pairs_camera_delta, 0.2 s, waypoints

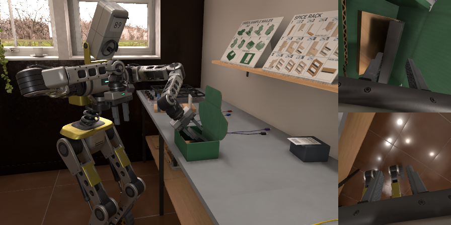R -190 30 1029, 8 97 23, -52 24 -82, 45. L 125 92 1187, 67 65 36, 71 -71 -3, 46. Base. Camera 511, 1 -96 -28

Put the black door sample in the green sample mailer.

R: position x=+0 y=+0 z=+0 | L: position x=+1 y=-2 z=-1 rotation rx=-1.3 ry=-1.5 rz=+4.8 grip=+24 | base forward=+0 left=+0 turn_left=+0.0
